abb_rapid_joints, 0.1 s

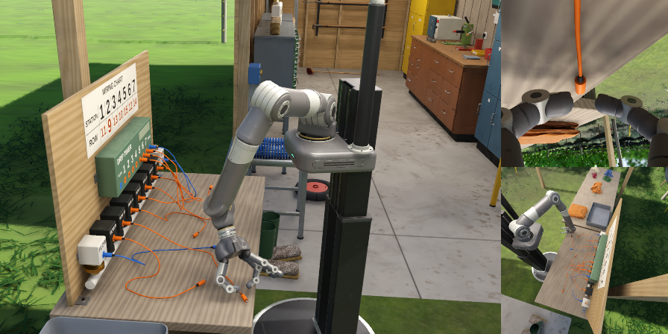R joints -53 68 -21 106 -63 -62 -46, 385 415 32, -24 54 -80, -96 -27 10, 22, tips 0 -24 158, 30 124 157, 0 21 161, -30 124 157. Torso joints 942. Base. Camera 589 1739 1005, -15 -91 -38, -99 15 3
MoveAbsJ [-52.8,68.2,-20.7,105.5,-63.4,-62.0,-45.8], vmax, fine, tool0;
g_MoveTo 22.1;
Set_thumb [0.0,-24.1,157.8];
Set_index [30.3,124.2,157.2];
Set_middle [0.0,21.4,160.6];
Set_ring [-30.3,124.3,157.2];
Set_torso [942.5];
Set_base [0.0,0.0,0.0];

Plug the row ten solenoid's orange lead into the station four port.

MoveAbsJ [-52.4,70.7,-19.9,103.4,-62.7,-61.5,-46.7], vmax, fine, tool0;
g_MoveTo 22.6;
Set_thumb [0.0,-24.5,158.5];
Set_index [30.3,124.4,157.0];
Set_middle [0.0,20.7,160.5];
Set_ring [-30.3,124.2,157.3];
Set_base [0.1,0.0,0.0];
